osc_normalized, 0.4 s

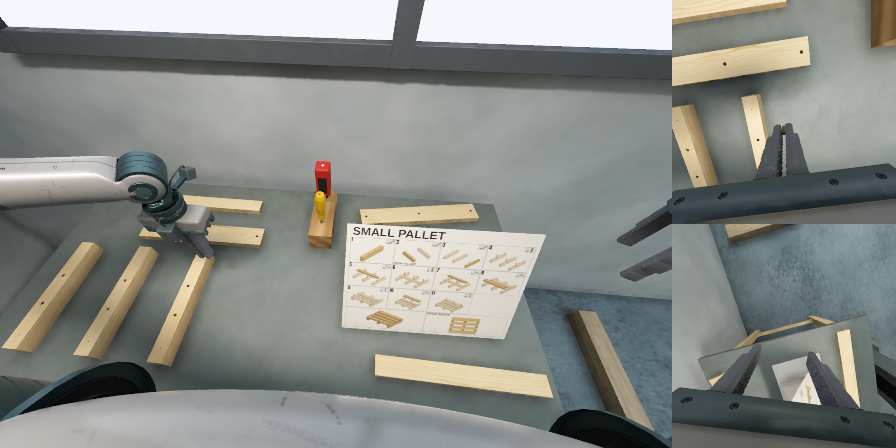R 423 -542 279, 0 0 -100, -91 40 0, 76. L 426 364 151, 0 -1 -100, 0 -100 1, 6. Base. Head 5 54. Camera 127 6 725, 59 5 -81, 9 -100 0

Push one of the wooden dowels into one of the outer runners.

[0.000, 0.000, 0.000, 0.000, 0.000, 0.000, -0.19, -0.178, 0.581, -0.052, 0.000, 0.000, 0.000, 1.00, 0.000, 0.000, 0.000, 0.000, 0.000]
